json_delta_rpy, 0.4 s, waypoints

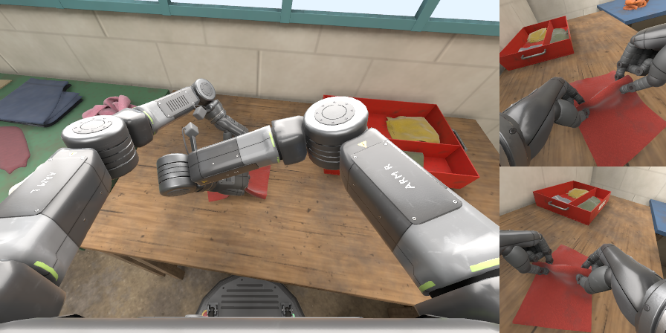R 416 41 862, 47 0 -88, 1 -100 1, 0, tips 16 41 122, 16 56 124, 7 45 62, -10 43 56, -22 42 51. L 507 42 832, -42 0 -91, 1 100 0, 0, tips 16 -40 123, 16 -55 124, 7 -45 63, -10 -43 56, -22 -42 51. Base. Head 0 52. Camera 89 1 1370, 58 0 -82, 0 -100 0

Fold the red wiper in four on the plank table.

{"right": {"position": {"x": -1.1, "y": -1.1, "z": 11.5}, "rotation": {"roll": 0.1, "pitch": -1.3, "yaw": 0.9}, "grip": 0.01, "thumb": {"thumb_x": 0.8, "thumb_y": 14.8, "thumb_z": -6.0}, "index": {"index_x": 2.9, "index_y": -16.1, "index_z": -7.0}, "middle": {"middle_x": 0.0, "middle_y": 0.1, "middle_z": 0.0}, "ring": {"ring_x": 0.0, "ring_y": -0.4, "ring_z": 0.0}, "little": {"little_x": 0.4, "little_y": 0.0, "little_z": 0.0}}, "left": {"position": {"x": 1.5, "y": 1.6, "z": 26.2}, "rotation": {"roll": 0.0, "pitch": -1.4, "yaw": 1.5}, "thumb": {"thumb_x": 1.4, "thumb_y": -17.0, "thumb_z": -7.0}, "index": {"index_x": 3.5, "index_y": 15.8, "index_z": -7.0}, "middle": {"middle_x": -0.1, "middle_y": 0.2, "middle_z": 0.7}, "ring": {"ring_x": -0.1, "ring_y": -0.3, "ring_z": -0.2}, "little": {"little_x": 0.6, "little_y": 0.9, "little_z": 0.6}}}
